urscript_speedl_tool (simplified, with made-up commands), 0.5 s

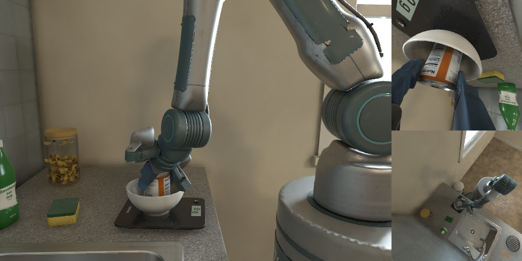R -123 276 715, -43 68 60, -81 1 -58, 70. Camera 376, 0 19 98, 100 -1 0

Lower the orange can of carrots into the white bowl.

speedl(in_tool([0.005, 0.003, 0.007, 0.00, 0.00, 0.00]), a=5)
rq_move(85)
